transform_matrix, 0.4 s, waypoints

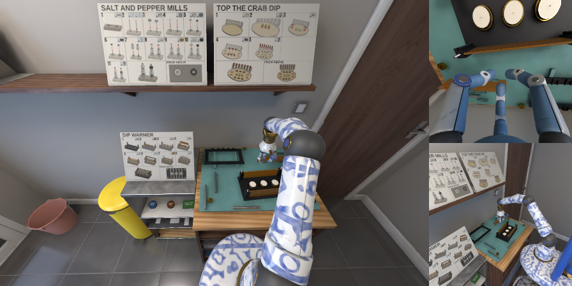R 601 -163 124, -1 -10 -99, 53 84 -9, 21, tips 0 -19 146, 16 9 147, -16 10 146. Base. Camera 25 150 755, 76 -1 -65, -2 -100 0
matrix: -0.846 0.534 -0.011 0.601 0.532 0.841 -0.104 -0.163 -0.046 -0.094 -0.995 0.124; gripper: 0.021; thumb: 0.000 -0.019 0.146; index: 0.016 0.009 0.147; middle: -0.016 0.010 0.146
base: 0.000 0.000 0.000

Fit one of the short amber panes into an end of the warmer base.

matrix: -0.861 0.508 0.014 0.675 0.508 0.862 -0.006 -0.203 -0.015 0.002 -1.000 0.101; gripper: 0.022; thumb: 0.000 -0.018 0.147
